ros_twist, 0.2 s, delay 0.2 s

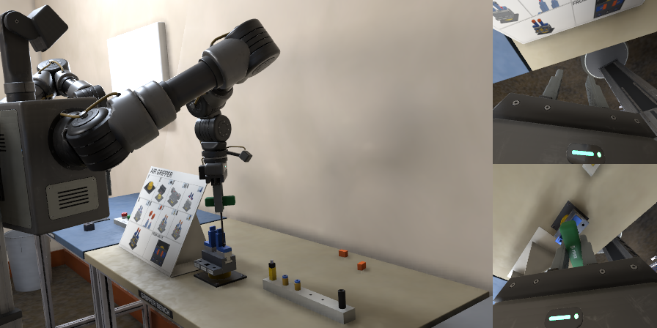R 444 -214 206, 0 0 -100, -80 -60 0, 21. L 370 183 227, 0 0 -100, -71 -70 0, 44. Base. Camera -523 -1140 500, 76 64 -14, 64 -77 -7

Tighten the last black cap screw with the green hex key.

right_twist: {linear: {x: 0.007, y: -0.001, z: 0.000}, angular: {x: 0.00, y: 0.01, z: -2.20}}
right_gripper: {position: 0.000}
left_twist: {linear: {x: 0.000, y: 0.000, z: 0.000}, angular: {x: 0.00, y: 0.00, z: 0.00}}
left_gripper: {position: 0.044}
cmd_vel: {linear: {x: 0.000, y: 0.000}, angular: {z: 0.00}}
